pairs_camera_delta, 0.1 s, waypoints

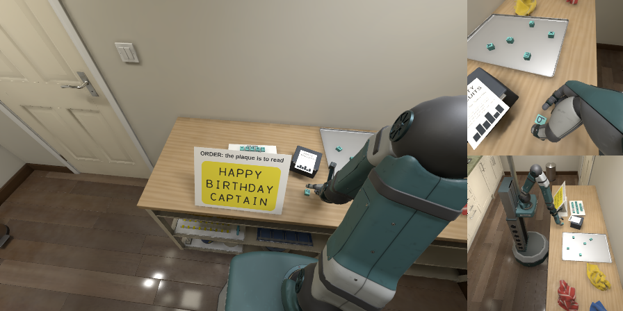R 334 141 786, -36 -3 93, 81 48 33, 21, tips 15 22 124, 15 74 125, 6 43 74. Base. Camera 747, 0 -64 -77

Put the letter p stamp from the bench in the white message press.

position x=-2 y=-1 z=+2 rotation rx=-3.5 ry=-5.0 rz=-18.6 grip=-1 thumb thumb_x=+0 thumb_y=+0 thumb_z=+0 index index_x=+0 index_y=-3 index_z=+0 middle middle_x=+0 middle_y=+0 middle_z=+0
